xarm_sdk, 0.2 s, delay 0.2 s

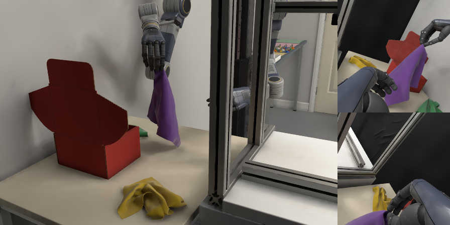R 499 -46 303, 21 17 -96, 75 61 27, 0, tips 15 41 122, 20 55 125, 4 56 124, -12 52 122, -28 54 109. L 338 82 157, 18 -92 -36, -97 -11 -21, 46, tips 15 -17 124, 21 -77 125, 4 -77 125, -12 -78 122, -28 -79 110. Base. Camera 1452 559 549, -81 -49 -34, -51 86 -3
right.set_servo_cartesian([498.6, -45.9, 303.0, 164.2, 0.2, 129.0])
right.set_gripper_position(0)
right.move_thumb(14.9, 41.0, 122.2)
right.move_index(20.5, 55.5, 125.1)
right.move_middle(4.4, 56.3, 124.3)
right.move_ring(-12.4, 51.9, 121.7)
right.move_little(-28.0, 53.9, 109.1)
left.set_servo_cartesian([337.8, 82.2, 157.0, -149.2, -65.2, -112.1])
left.set_gripper_position(404)
left.move_thumb(14.6, -16.7, 124.0)
left.move_index(21.1, -77.1, 125.5)
left.move_middle(3.7, -77.5, 125.5)
left.move_ring(-12.4, -77.9, 121.6)
left.move_little(-27.9, -79.5, 109.6)
base.move(0.0, 0.0, 0.0)

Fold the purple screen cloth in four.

right.set_servo_cartesian([509.2, -36.6, 319.9, 163.0, -0.1, 127.1])
right.move_thumb(15.7, 46.4, 120.2)
right.move_index(20.6, 51.8, 123.5)
right.move_middle(4.5, 55.6, 124.5)
right.move_ring(-12.4, 52.3, 121.7)
right.move_little(-27.9, 53.9, 109.1)
left.set_servo_cartesian([350.2, 87.7, 162.6, -146.2, -77.3, -107.0])
left.set_gripper_position(423)
left.move_thumb(14.6, -15.5, 124.0)
left.move_index(21.1, -78.1, 125.5)
left.move_middle(3.7, -77.7, 125.5)
left.move_ring(-12.4, -78.3, 121.6)
left.move_little(-27.9, -80.9, 109.7)
base.move(-0.2, 0.0, 0.0)
